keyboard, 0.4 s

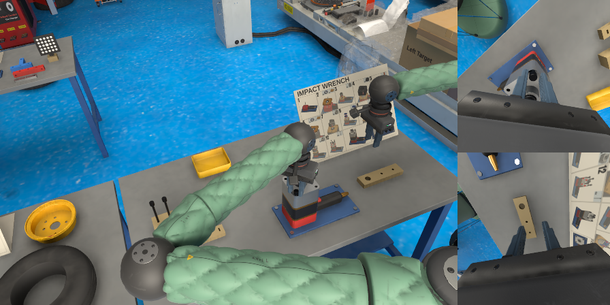R 425 865 973, 0 100 0, -35 0 94, 34. L 128 845 746, 0 100 1, -88 -1 48, 23. Camera 1035, -6 67 74, 100 9 0

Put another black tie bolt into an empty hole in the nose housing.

L> a9 r23 w1 q2
